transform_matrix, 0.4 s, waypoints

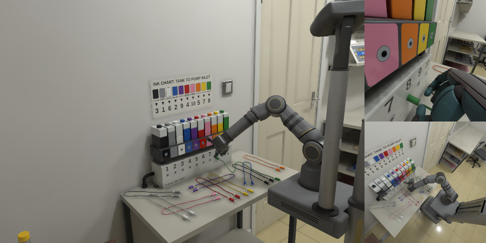R 569 102 97, 61 1 -80, 4 -100 2, 10, tips 14 24 90, 14 56 92, 5 36 62. Base. Camera -468 1073 696, 79 -56 -26, -59 -81 -5
matrix: 0.794 0.037 0.606 0.569 0.039 -0.999 0.011 0.102 0.606 0.015 -0.795 0.097; gripper: 0.010; thumb: 0.014 0.024 0.090; index: 0.014 0.056 0.092; middle: 0.005 0.036 0.062
base: 0.000 0.000 0.000

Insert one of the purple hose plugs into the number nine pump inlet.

matrix: 0.709 0.349 0.613 0.561 0.302 -0.936 0.184 0.149 0.637 0.055 -0.769 0.101; gripper: 0.011; thumb: 0.013 0.023 0.090; middle: 0.005 0.037 0.062
